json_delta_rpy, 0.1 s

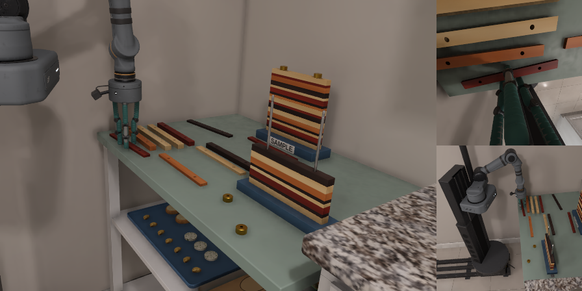R 323 290 15, 0 0 -100, 83 -56 0, 32. Base. Camera 312 -924 442, 24 91 -34, 97 -23 5

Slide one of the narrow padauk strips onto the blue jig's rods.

{"arm": {"position": {"x": 0.0, "y": 0.0, "z": 5.5}, "grip": 0.19}}
